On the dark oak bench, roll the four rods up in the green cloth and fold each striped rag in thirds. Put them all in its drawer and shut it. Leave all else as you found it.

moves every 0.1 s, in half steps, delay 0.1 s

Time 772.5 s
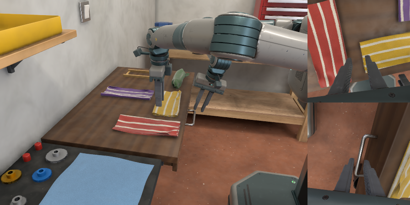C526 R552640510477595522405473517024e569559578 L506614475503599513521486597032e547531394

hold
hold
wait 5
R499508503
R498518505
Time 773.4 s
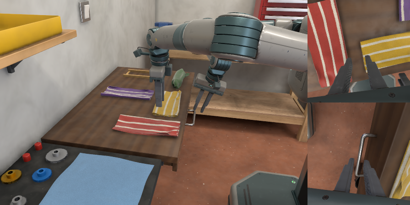C526 R552640510477595523405473518024e569559578 L506614475503599513521486597032e547531394

R495532509
R491540510
R489548511
R489552511
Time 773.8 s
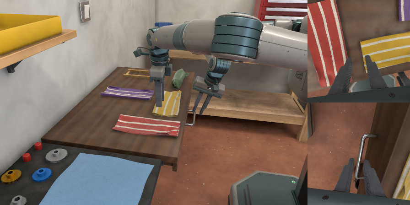C526 R551645511477595523405473518024e569563578 L506613475503599513521486597032e547531394

R489550511
R490546513
R493536509
R496524506
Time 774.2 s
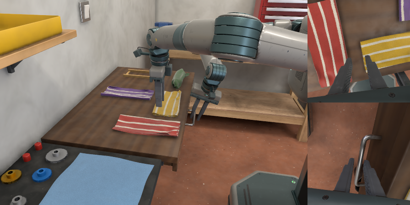C526 R549653513478595523405473518024e570567579 L506614475503599513521486597032e547531394

R497514503
hold
hold
R503498501501500502492
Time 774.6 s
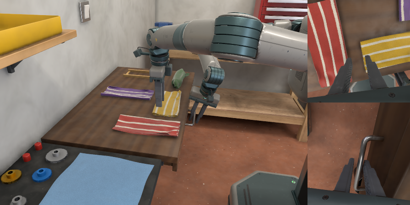C526 R548656514477595523405473518024e570569579 L506614475503599513521486597032e547530394

R503498501
hold
hold
hold
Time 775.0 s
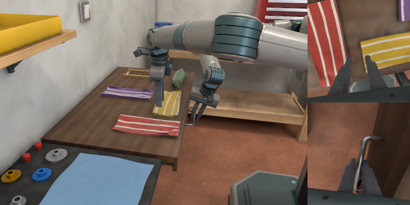C526 R548656514477594523406472518016e570569579 L506614475503599513521486597032e547530394

R503498501500500500493
hold
hold
hold
R503500501500498500494
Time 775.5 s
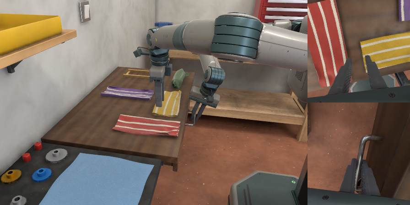C526 R548656514477594523406472519012e570569579 L506614475503599513521486597032e547530394

R503500501499498498494
R503500501499498498494
hold
hold
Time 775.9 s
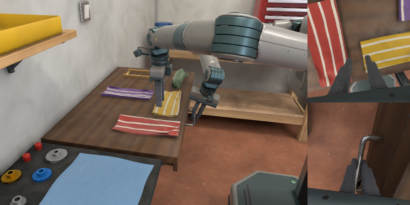C526 R548656514477595523406473519012e570569579 L506614475503599513521486597032e547530394

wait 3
R509500501
R514500498
R523500497
R528500495 L503496503501500502500
R531500496500498500500 Le498498505
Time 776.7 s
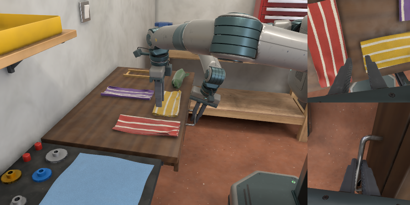C526 R549656513477595523406473519012e570570579 L506614475503599513521486597032e547531394

R533500495
R528500495 L503498501
R524500496
R518500497
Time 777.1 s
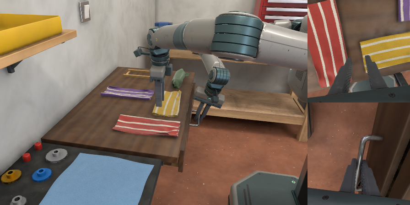C526 R553656513477595523406472519012e570570579 L506613475503599514521486597032e547530394

hold
hold
hold
R511500500
R518500497
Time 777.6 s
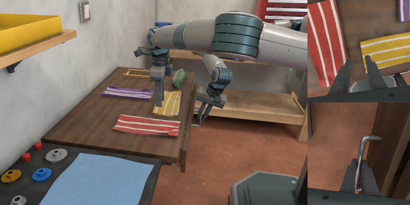C526 R555656512477595523406472519012e570571578 L506613475503599514521486597032e547530394

R526500495499498498500
R534500494498498496500
R540500492
R546500491500500494500
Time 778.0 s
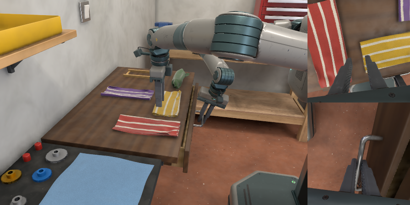C526 R558656512477595523406473519012e570571578 L506614475503599514521486597032e547530394

R550500490500500494500e497504488
R554500490500500494500
R558500489500500494500
R562500487500500494500
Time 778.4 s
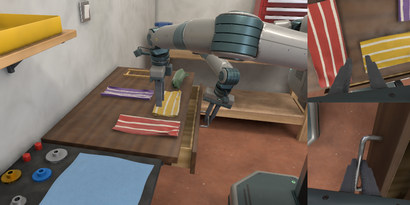C526 R566656510479595522405475519012e570572576 L506613475503599514521486597032e547530394

R564500486499498492500
R564500486
R564500486497500493500
R564500486497500493500
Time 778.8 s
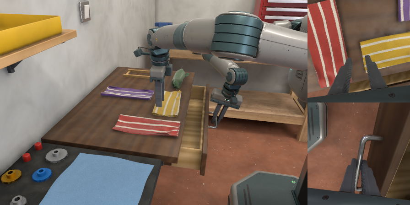C526 R575656508482596522404478519012e569575573 L506613475503599514521486597032e547530394

R565500485499500492500
R564500486
R562500487500500494500
R560500488498500494500
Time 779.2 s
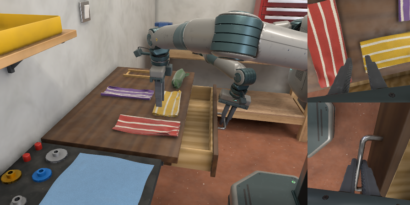C526 R584656506485597521404481520012e569577571 L506613475503599514521486597032e547530394

R555500488497500493500
R552500489
R547500489498500494500
R544500490498500494500e498508486
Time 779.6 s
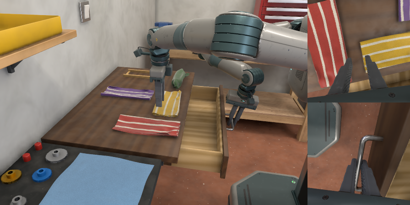C526 R592656504487597521403483520012e569580567 L506613475503599514521486597032e547530394

R537500491e496498486
R530500494e495488487
R520500496498500496500e497490493
Re498492501
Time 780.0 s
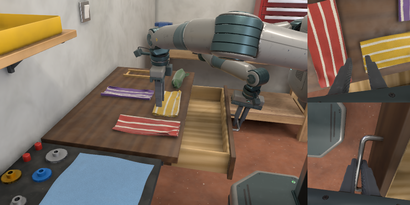C526 R598656503489597520403485520012e568580564 L506613475503599514521486597032e547530394

hold
hold
hold
R510500498
R514500496
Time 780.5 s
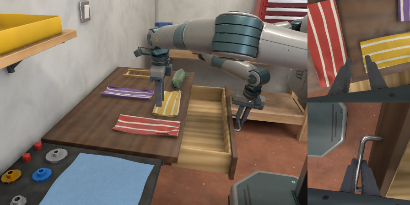C526 R599656503490597520403486520012e568579563 L506613475503599514521486597032e547530394

R518500497498500496500
R522500495
R526500494498500494500
R527500493
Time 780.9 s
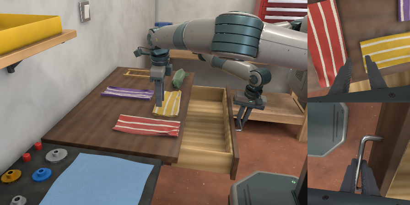C526 R601656502491598520403487520012e568581562 L506613475503599514521486597032e547530394

R527500493498502494500
R526500494
R524500494498502494500
R520500496
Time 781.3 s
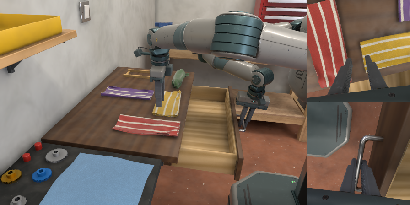C526 R604656502492598520403488520012e568582561 L506613475503599514521486597032e547530394

hold
hold
R506500498
hold
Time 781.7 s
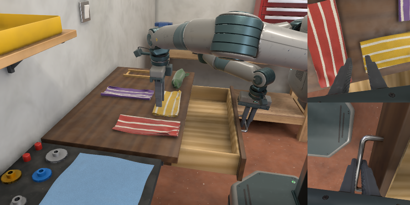C526 R606656501494598520403490520012e568583560 L506613475503599514521486597032e547530394

hold
R507500497
R512500497
R517500495498502496500
R522500495
R526500494498502494500
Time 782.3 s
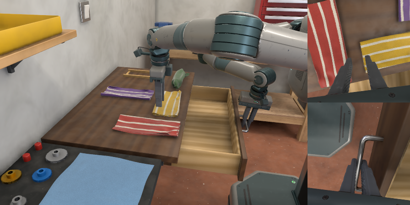C526 R607656501494598520403490520012e568583559 L506614475503599514521486597032e547530394

R527500493
R527500493498502494500
R526500494
R524500494496502495500
